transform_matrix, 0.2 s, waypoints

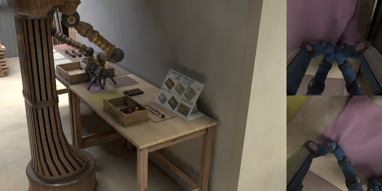R 470 98 873, 0 0 -100, 0 100 0, 0, tips 0 -9 180, 135 0 166, 0 10 180, -135 0 166. L 474 276 874, 5 -12 -99, -71 69 -12, 4, tips 0 14 179, 15 0 179, 1 -9 182, -11 1 180. Base. Camera -839 -2603 2045, 50 77 -39, 84 -54 1
right matrix: -1.000 -0.002 0.001 0.470 -0.002 1.000 0.002 0.098 -0.001 0.002 -1.000 0.873; gripper: 0.000; thumb: 0.000 -0.009 0.180; index: 0.135 0.000 0.166; middle: 0.000 0.010 0.180; ring: -0.135 0.000 0.166
left matrix: -0.702 -0.710 0.052 0.474 -0.710 0.693 -0.122 0.276 0.050 -0.123 -0.991 0.874; gripper: 0.004; thumb: 0.000 0.014 0.179; index: 0.015 0.000 0.179; middle: 0.001 -0.009 0.182; ring: -0.011 0.001 0.180
base: 0.000 0.000 0.000

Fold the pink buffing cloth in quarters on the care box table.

right matrix: -1.000 -0.002 0.001 0.470 -0.002 1.000 0.002 0.096 -0.001 0.002 -1.000 0.872; gripper: 0.030; thumb: 0.000 -0.026 0.180; index: 0.145 0.000 0.157; middle: 0.000 0.026 0.179; ring: -0.146 0.000 0.158
left matrix: -0.702 -0.710 0.049 0.474 -0.711 0.695 -0.111 0.277 0.045 -0.113 -0.993 0.873; gripper: 0.027; thumb: 0.000 0.023 0.179; index: 0.023 0.000 0.179; middle: 0.000 -0.024 0.181; ring: -0.024 0.000 0.179
